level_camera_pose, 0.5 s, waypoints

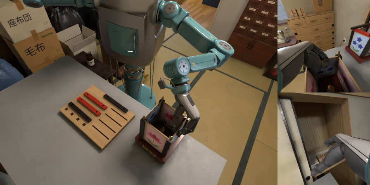R -507 209 623, -14 45 -88, -93 -36 -4, 96, tips 15 -12 123, 21 106 124, 4 106 125. L 157 514 255, -31 85 -43, -81 0 58, 0, tips 14 -39 124, 23 -52 125, 6 -54 125. Base. Camera 690, 2 77 64, 100 -3 0
R373552406486545412407464496096t500500500i500500500m500500500 L539628314469585457419500558000t500500500i500500500m500500500 B500500500

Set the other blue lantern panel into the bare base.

L539629314469585457419500558000t500501500i500499500m500499500
